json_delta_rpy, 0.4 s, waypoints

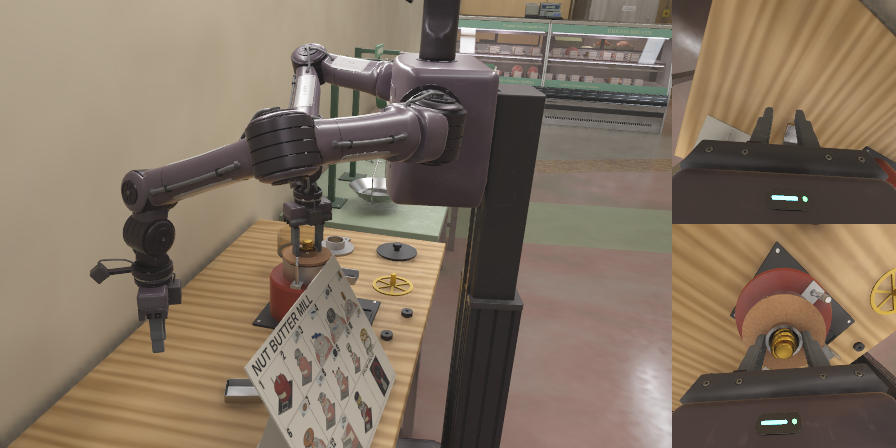R 318 -108 179, 0 0 -100, -84 -54 0, 49. L 542 318 173, 0 0 -100, 25 -97 0, 30. Base. Camera 187 1230 780, 4 -93 -37, -100 -6 3

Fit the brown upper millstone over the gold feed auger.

{"right": {"position": {"x": 0.1, "y": 0.4, "z": -2.6}, "rotation": {"roll": 0.0, "pitch": -0.3, "yaw": 0.0}, "grip": 0.36}, "left": {"position": {"x": -0.2, "y": 0.1, "z": 0.1}}, "base": {"forward": -0.1, "left": 0.1, "turn_left": 0.0}}
